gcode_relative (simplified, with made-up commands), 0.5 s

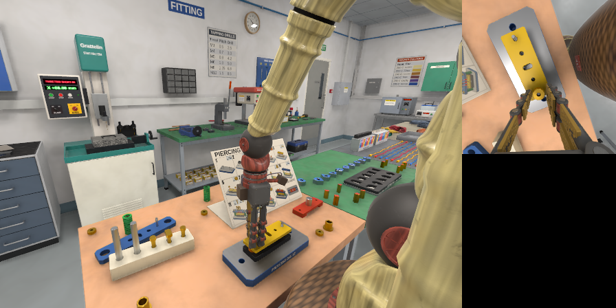R 366 29 93, -2 -1 -100, -98 21 1, 34. Base. Camera -44 337 496, 83 -47 -29, -49 -87 1

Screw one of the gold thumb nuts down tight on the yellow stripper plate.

G91 G1 X0.0 Y0.4 Z0.0 A0.5 B0.2 C59.3 S34.0
